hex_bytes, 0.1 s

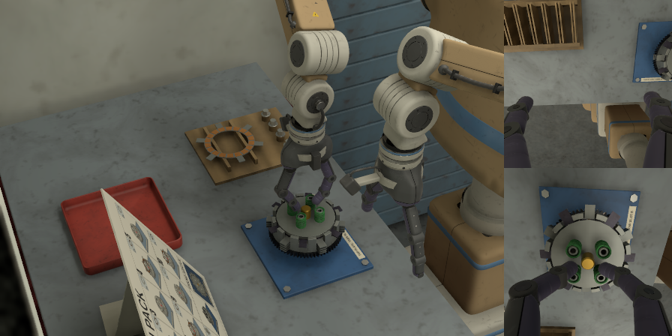R 68 1009 1113, 0 100 0, 92 0 39, 24, tips 0 -20 146, 0 20 147. L 183 879 891, 0 100 0, -39 0 92, 126, tips 0 75 146, 0 -74 147. Base. Camera 1128, -2 64 77, 100 3 0

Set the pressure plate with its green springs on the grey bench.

8037FA83A800800800E328008218008007D97FA800800800800800800000800800800800800800800800800
